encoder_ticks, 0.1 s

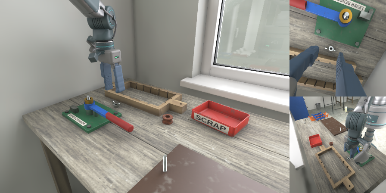R joints -8 72 46 0 61 27, 775 106 80, 0 0 -100, 32 95 0, 53. Torso joints 244. Camera 226 -277 333, 84 36 -42, 38 -92 -3
1956,2872,2573,2048,2743,2355,53,244

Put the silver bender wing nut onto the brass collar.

1957,2903,2559,2048,2725,2343,53,244
